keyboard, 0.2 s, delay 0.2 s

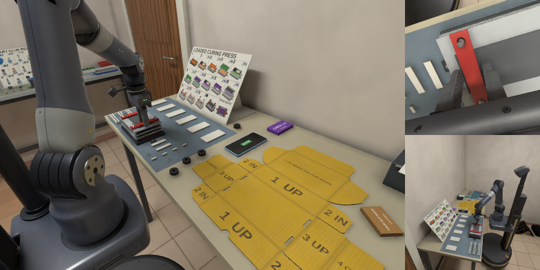R -260 372 755, -2 100 1, -60 -2 80, 30. Base. Camera 445, -4 51 86, 100 7 0

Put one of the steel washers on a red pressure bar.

> d2 r37 s8 e1 l1
